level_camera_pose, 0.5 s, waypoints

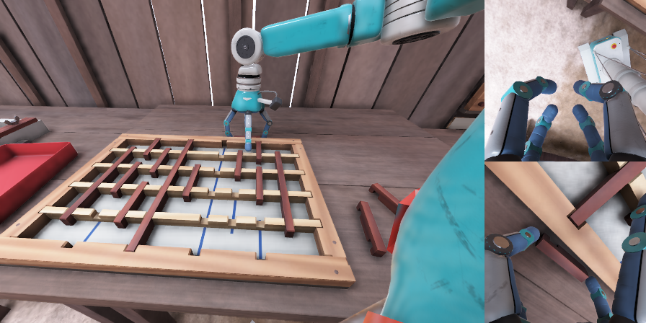R 15 255 448, -1 99 -11, -100 -1 0, 80, tips 0 -47 123, 93 0 111, 0 47 123, -93 0 112. L -435 51 -65, 1 100 -1, 39 0 92, 31, tips 0 22 123, 22 0 123, 0 -22 123, -22 0 123. Base. Head -43 38. Camera 277, 0 61 79, 100 0 0
R504564362499599489400499500080t500500500i500500500m500500500r500500500 L391513234501600499539500592031t500500500i500500500m500500500r500500500 B500500500 E500500

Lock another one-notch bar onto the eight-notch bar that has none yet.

R504564362499599489400499500059t500506500i503500498m500489499r496500496 Lt500501499
